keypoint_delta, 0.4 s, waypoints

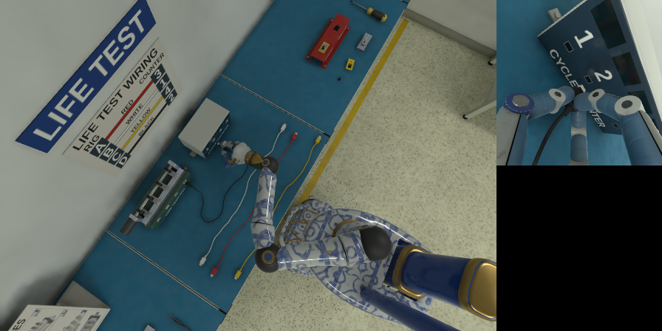R -105 1091 349, -74 48 46, 25 -44 86, 6, tips 0 -15 145, 2 1 140, -14 7 145. Base. Camera 1139, 0 97 23, 100 0 0

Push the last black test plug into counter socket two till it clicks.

R489495506503501504499506494t499514492i500499500m514482488 B500500500
